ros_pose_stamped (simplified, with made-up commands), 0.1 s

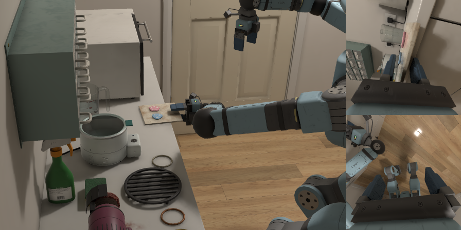R 563 -103 259, 0 0 -100, 0 -100 0, 94. L 723 151 4, 73 68 0, 0 0 -100, 36. Camera -247 1540 954, 50 -71 -49, -81 -58 2
right_pose: {position: {x: 0.5633, y: -0.1033, z: 0.2589}, orientation: {x: 1.000, y: 0.000, z: 0.000, w: 0.000}}
right_gripper: {position: 0.0940}
left_pose: {position: {x: 0.7226, y: 0.1509, z: 0.0043}, orientation: {x: -0.647, y: 0.283, z: -0.284, w: 0.649}}
left_gripper: {position: 0.0356}

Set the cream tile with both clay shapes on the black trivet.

right_pose: {position: {x: 0.5632, y: -0.1033, z: 0.2589}, orientation: {x: 1.000, y: 0.000, z: 0.000, w: 0.000}}
left_pose: {position: {x: 0.7226, y: 0.1509, z: 0.0044}, orientation: {x: -0.647, y: 0.283, z: -0.284, w: 0.649}}
left_gripper: {position: 0.0000}
